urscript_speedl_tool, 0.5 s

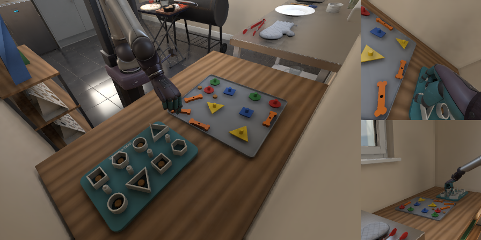R -59 460 507, 0 100 0, 65 0 -76, 18, tips 15 24 124, 15 70 126, 7 44 74, -10 40 66, -21 40 59. Base. Camera 564, -5 72 69, 100 7 0

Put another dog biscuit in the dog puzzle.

speedl(in_tool([0.234, 0.001, 0.000, 0.01, 0.00, -0.35]), a=5)
rq_move(207)
set_thumb([0.000, 0.000, 0.000])
set_index([0.000, 0.000, 0.000])
set_middle([0.000, 0.000, 0.000])
set_ring([0.000, 0.000, 0.000])
set_little([0.000, 0.000, 0.000])
set_base([0.000, 0.000, 0.000])
